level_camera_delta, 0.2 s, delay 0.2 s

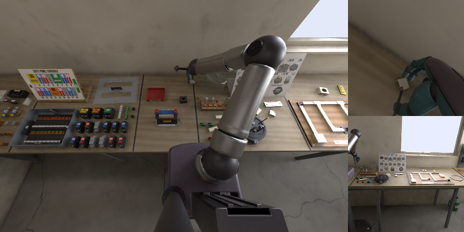R 105 688 650, 0 100 0, 4 0 100, 54, tips 15 12 124, 24 81 125, 6 81 125, -10 40 66, -21 39 59. Base. Head 0 63. Camera 1658, 0 89 45, 100 0 0

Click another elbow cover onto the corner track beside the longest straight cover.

R542563561501502500499t500501500i500500500m501500500r500500500l501500499 B500500500 E500499
